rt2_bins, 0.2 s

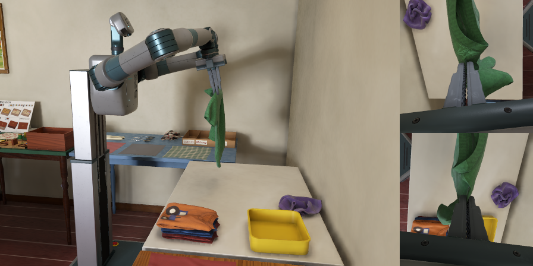R 577 -134 1312, 21 14 -97, 98 0 21, 3. L 577 60 1313, 21 -10 -97, -98 0 -21, 4. Base. Camera 686 -1704 1472, -11 97 -22, 99 12 2

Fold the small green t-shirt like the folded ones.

0 122 129 126 128 131 128 254 122 129 126 128 131 128 250 128 128 128
